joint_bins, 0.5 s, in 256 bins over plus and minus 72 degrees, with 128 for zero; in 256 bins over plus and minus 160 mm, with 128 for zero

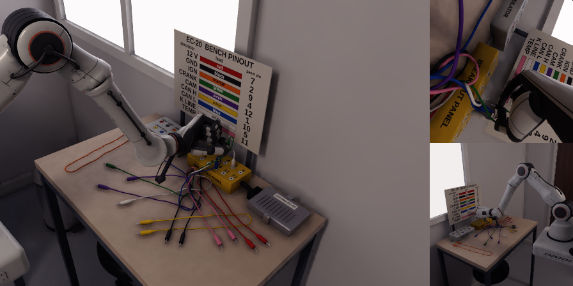R joints 8 45 107 13 -60 -64, 830 -146 111, 70 -67 -24, 69 72 0, 0, tips 22 54 156, 29 78 159, 9 65 87, -15 62 78, -32 61 71. Torso joints 582. Base. Camera 54 -709 778, 64 52 -57, 66 -75 6

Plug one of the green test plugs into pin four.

128 128 128 128 128 128 0 128 128 128 128 128 128 128 127 130 128 127 129 128 127 129 128 128 128 128
